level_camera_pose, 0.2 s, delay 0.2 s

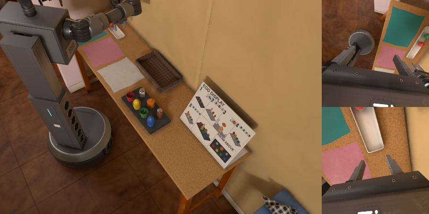R -302 1374 1715, -5 99 11, 88 0 47, 61. L -721 1136 1626, 0 100 0, 83 0 56, 110. Camera 1486, 1 82 58, 100 -1 0
R425843679495599511588500547061 L320784657500600500583500556110

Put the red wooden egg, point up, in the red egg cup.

R411844699493598516590499544061 L320784656500600500583500556110
